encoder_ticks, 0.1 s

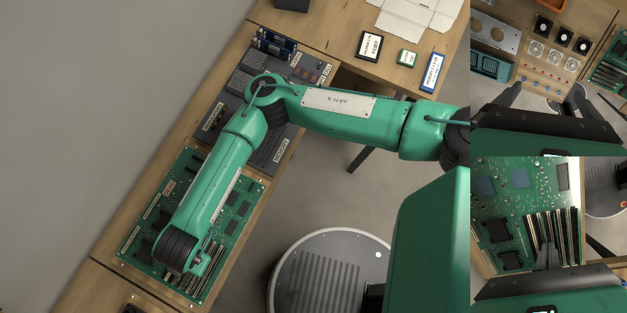R joints 68 13 -82 94 -112 94 2, 531 42 37, 0 0 -100, -97 22 0, 2. L joints 92 65 -83 115 94 -98 51, 510 334 224, 0 0 -100, 0 -100 0, 110. Torso joints 636. Base. Camera 399 97 981, 10 -33 -94, -96 -27 0
2821,2191,1113,3114,776,3118,2068,2,3093,2784,1108,3357,3123,935,2625,110,636,0,0,2048

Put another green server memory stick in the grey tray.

2833,2192,1122,3123,789,3131,2074,0,3092,2784,1108,3357,3122,936,2625,110,636,0,0,2048
